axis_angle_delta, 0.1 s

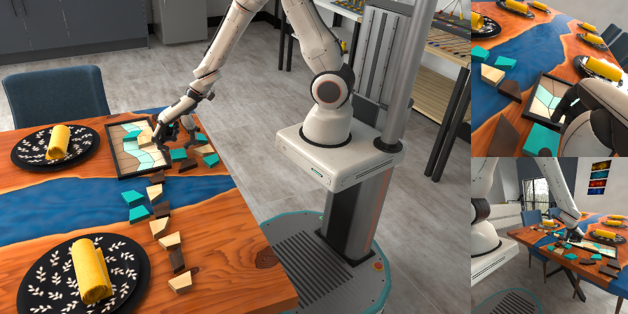R 459 -315 29, 9 22 -97, 95 -31 2, 29, tips 23 31 156, 23 101 157, 9 61 105, -14 57 94, -30 55 85. Base. Camera 897 762 798, -44 -69 -57, -84 54 0

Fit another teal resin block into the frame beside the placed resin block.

position: -0.3 0.6 -0.6; rotation: 0.61 0.24 0.75 1.8; gripper: 2.9; thumb: 0.0 0.0 0.0; index: 0.0 0.0 0.0; middle: 0.0 0.0 0.0; ring: 0.0 0.0 0.0; little: 0.0 0.0 0.0
base: 0.0 0.0 0.0
